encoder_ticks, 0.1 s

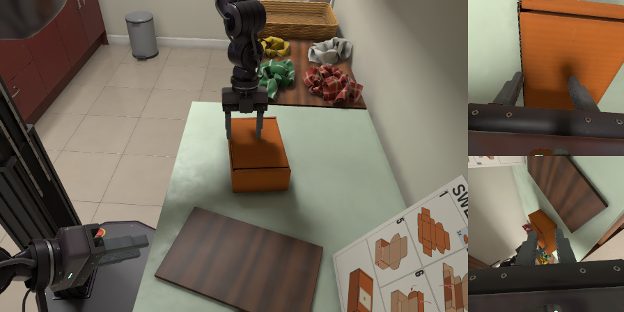R joints 44 91 -135 110 53 16 -17, 284 -344 154, 77 44 -47, -52 1 -85, 26. L joints 78 15 -115 72 -49 4 60, 497 23 92, -1 -21 -98, 100 1 -1, 67. Torso joints 906. Base. Camera 420 -657 641, 6 73 -68, 100 -6 1
2551,3086,514,3304,2648,2231,1853,26,2934,2219,735,2870,1488,2088,2728,67,906,0,0,2048

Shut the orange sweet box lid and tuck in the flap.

2474,3044,473,3222,2843,2184,1898,26,2929,2211,734,2852,1481,2108,2723,66,906,0,0,2048
